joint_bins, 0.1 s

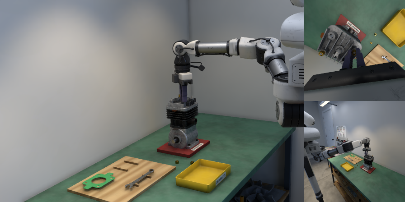R joints 64 113 -97 76 -66 89 141, 777 -253 249, 0 0 -100, -75 66 0, 12. Torso joints 661. Base. Camera -61 1241 680, 54 -80 -25, -84 -55 -6

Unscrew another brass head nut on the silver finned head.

128 125 132 128 124 131 84 0 128 128 128 128
